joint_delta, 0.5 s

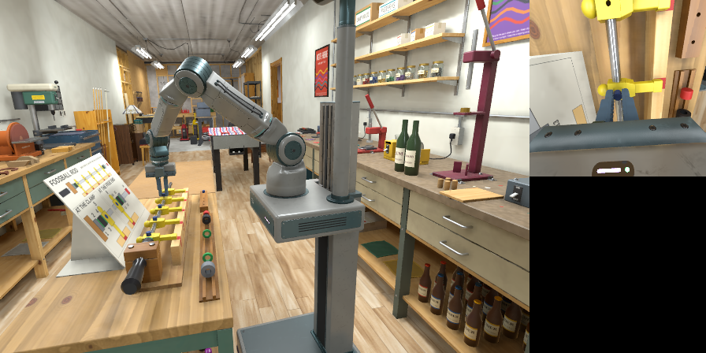R joints -7 47 -49 105 47 50 29, 503 -241 101, 0 -1 -100, -100 8 -1, 12. Torso joints 591. Base. Camera 408 988 457, -25 -93 -25, -96 27 -3

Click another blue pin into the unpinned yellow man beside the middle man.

R509513514500510489493488
